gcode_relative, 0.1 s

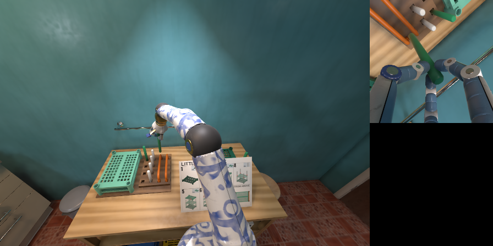R 651 263 313, 34 23 -91, 85 32 41, 12, tips 0 -11 145, 13 7 146, -14 7 146. Base. Camera 28 144 825, 83 -7 -56, -8 -100 0

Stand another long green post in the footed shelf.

G91 G1 X5.9 Y-21.3 Z-7.8 A-0.3 B0.1 C-0.1 S11.9
